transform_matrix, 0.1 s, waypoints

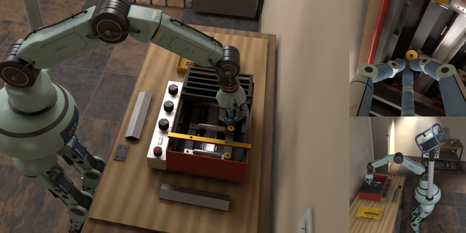R 674 55 977, 18 0 -98, -98 11 -18, 10, tips 0 -13 146, 11 6 146, -12 7 146. Base. Camera 634 -758 1954, -12 62 -77, 98 20 0
matrix: -0.113 -0.978 0.177 0.674 -0.993 0.114 -0.003 0.055 -0.017 -0.177 -0.984 0.977; gripper: 0.010; thumb: 0.000 -0.013 0.146; index: 0.011 0.006 0.146; middle: -0.012 0.007 0.146
base: 0.000 0.000 0.000

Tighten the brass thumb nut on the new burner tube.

matrix: -0.201 -0.973 0.110 0.674 -0.979 0.203 0.002 0.055 -0.025 -0.107 -0.994 0.977; gripper: 0.004; thumb: 0.000 -0.010 0.146; index: 0.008 0.005 0.146; middle: -0.009 0.005 0.146
